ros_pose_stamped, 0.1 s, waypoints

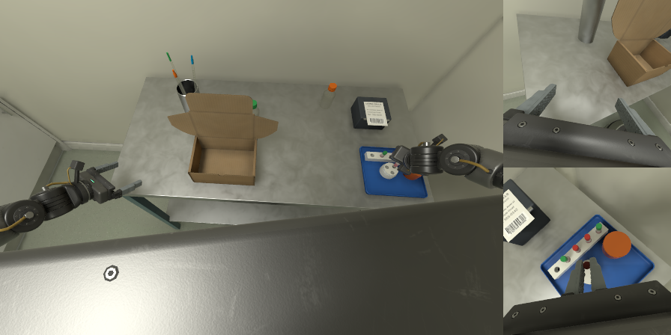R 415 -574 88, 38 -35 -85, -67 -74 0, 12. L 467 377 101, 59 -57 -58, -67 -74 5, 110. Base. Camera 111 -7 818, 42 -5 -91, -11 -99 0
right_pose: {position: {x: 0.4153, y: -0.5737, z: 0.0875}, orientation: {x: 0.900, y: -0.344, z: 0.251, w: 0.098}}
right_gripper: {position: 0.0122}
left_pose: {position: {x: 0.4670, y: 0.3767, z: 0.1006}, orientation: {x: 0.832, y: -0.310, z: 0.421, w: 0.184}}
left_gripper: {position: 0.1100}
base: {forward: 0.0000, left: 0.0000, turn_left: 0.000}

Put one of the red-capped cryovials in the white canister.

right_pose: {position: {x: 0.4152, y: -0.5739, z: 0.0870}, orientation: {x: 0.897, y: -0.350, z: 0.250, w: 0.099}}
right_gripper: {position: 0.0090}
left_pose: {position: {x: 0.4669, y: 0.3766, z: 0.1009}, orientation: {x: 0.832, y: -0.310, z: 0.421, w: 0.184}}
